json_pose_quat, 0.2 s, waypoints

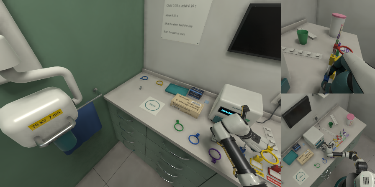R 352 -581 103, 28 -37 -88, -66 -74 10, 2, tips 15 35 124, 16 58 126, 7 45 63, -10 43 56, -22 42 51. Base. Camera 76 -8 669, 77 -2 -64, -3 -100 0
{"arm": {"position": [0.352, -0.581, 0.103], "rotation": [0.129, 0.911, -0.335, 0.204], "gripper": 0.002, "thumb": [0.015, 0.035, 0.124], "index": [0.016, 0.058, 0.126], "middle": [0.007, 0.045, 0.063], "ring": [-0.010, 0.043, 0.056], "little": [-0.022, 0.042, 0.051]}, "base": [0.000, 0.000, 0.000]}

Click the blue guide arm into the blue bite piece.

{"arm": {"position": [0.352, -0.580, 0.102], "gripper": 0.001, "thumb": [0.016, 0.045, 0.121], "index": [0.018, 0.046, 0.122], "ring": [-0.011, 0.043, 0.055], "little": [-0.021, 0.041, 0.051]}}
